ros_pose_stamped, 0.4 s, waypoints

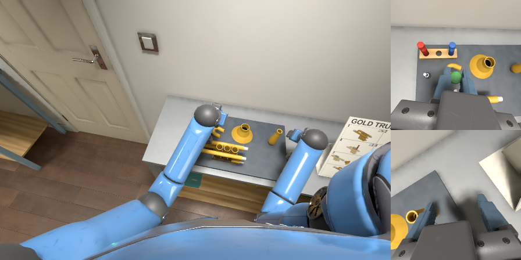R 413 -532 129, 42 -40 -82, -69 -72 0, 80. L 540 -180 215, 54 -36 -76, -55 -84 1, 21. Base. Camera 98 -12 831, 53 -9 -84, -16 -99 0
right_pose: {position: {x: 0.4130, y: -0.5320, z: 0.1291}, orientation: {x: 0.885, y: -0.356, z: 0.281, w: 0.111}}
right_gripper: {position: 0.0800}
left_pose: {position: {x: 0.5398, y: -0.1801, z: 0.2155}, orientation: {x: 0.900, y: -0.267, z: 0.328, w: 0.101}}
left_gripper: {position: 0.0206}
base: {forward: 0.0000, left: 0.0000, turn_left: 0.000}

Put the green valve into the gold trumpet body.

right_pose: {position: {x: 0.4131, y: -0.5319, z: 0.1290}, orientation: {x: 0.885, y: -0.356, z: 0.281, w: 0.111}}
left_pose: {position: {x: 0.4501, y: -0.1779, z: 0.2240}, orientation: {x: 0.902, y: -0.304, z: 0.289, w: 0.098}}
left_gripper: {position: 0.0148}
